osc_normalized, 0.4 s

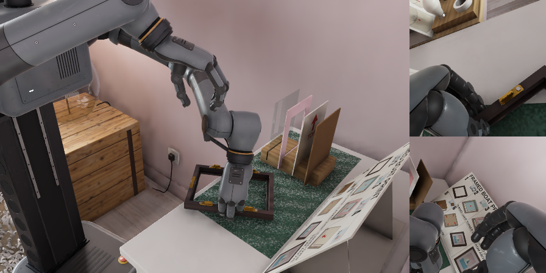R 589 -14 367, 10 7 -99, 90 41 12, 40, tips 17 19 124, 26 75 125, 6 75 125, -15 76 121. L 634 53 42, -9 21 -97, -33 92 23, 6, tips 17 -35 123, 25 -58 124, 6 -58 124, -13 -42 57. Base. Camera 907 -543 666, -42 73 -53, 86 51 2

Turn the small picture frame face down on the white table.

[0.000, 0.000, 0.000, 0.000, 0.000, 0.000, 0.17, 0.000, 0.000, 0.000, 0.000, 0.000, 0.000, 0.000, 0.000, 0.000, 0.000, 0.000, 0.000, -0.284, -0.028, -0.034, -0.002, -0.001, -0.732, 1.00, 0.000, 0.000, 0.000, 0.000, 0.000, 0.000, 0.000, 0.000, 0.000, 0.000, 0.000, 0.000, 0.000, 0.000, 0.000]
